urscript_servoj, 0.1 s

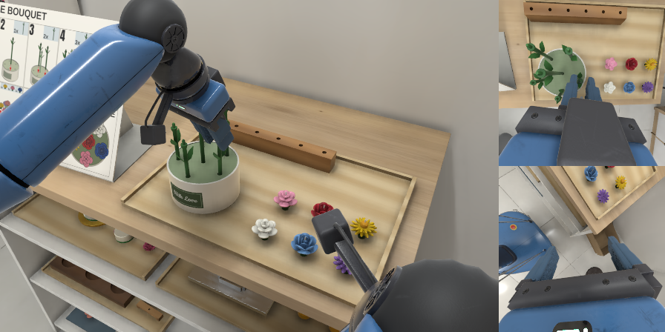R joints 8 -32 136 15 -79 104, 332 -196 984, 44 19 -88, 84 -42 34, 94. L joints -15 4 110 -4 -88 6, 533 112 1001, 43 -4 -90, -14 -99 -2, 20. Torso joints 804. Base. Camera 90 -211 1375, 67 40 -62, 51 -86 -1
servoj([0.1471, -0.5671, 2.3736, 0.2597, -1.3730, 1.8231]) # right
rq_move(0) # right
servoj([-0.2555, 0.0729, 1.9115, -0.0653, -1.5440, 0.1020]) # left
rq_move(202) # left
set_torso([0.804])
set_base([0.000, 0.000, 0.0000])

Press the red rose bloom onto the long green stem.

servoj([0.1490, -0.5660, 2.3727, 0.2607, -1.3740, 1.8216]) # right
servoj([-0.2941, 0.0777, 1.9630, -0.0342, -1.6062, 0.0405]) # left
rq_move(164) # left
set_base([0.000, 0.000, 0.0001])
